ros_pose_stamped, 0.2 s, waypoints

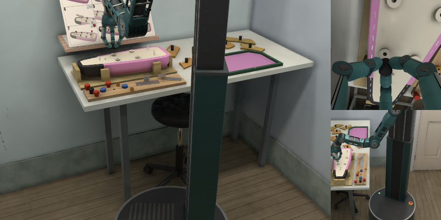R 283 -441 942, 0 0 -100, -17 99 0, 13, tips 0 -15 151, 12 7 152, -14 8 152. Base. Camera 8 1238 1549, 2 -87 -49, -100 -2 1
pose: {position: {x: 0.2833, y: -0.4407, z: 0.9417}, orientation: {x: -0.084, y: 0.996, z: 0.001, w: 0.001}}
gripper: {position: 0.0133}
thumb: {thumb_x: 0.0000, thumb_y: -0.0146, thumb_z: 0.1512}
index: {index_x: 0.0122, index_y: 0.0070, index_z: 0.1521}
middle: {middle_x: -0.0140, middle_y: 0.0081, middle_z: 0.1519}
base: {forward: 0.0000, left: 0.0000, turn_left: 0.000}

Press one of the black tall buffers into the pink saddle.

pose: {position: {x: 0.2833, y: -0.4409, z: 0.9366}, orientation: {x: -0.084, y: 0.996, z: 0.001, w: 0.001}}
gripper: {position: 0.0278}
thumb: {thumb_x: 0.0000, thumb_y: 0.0138, thumb_z: 0.1326}
index: {index_x: -0.0236, index_y: -0.0138, index_z: 0.1195}
middle: {middle_x: 0.0224, middle_y: -0.0126, middle_z: 0.1197}
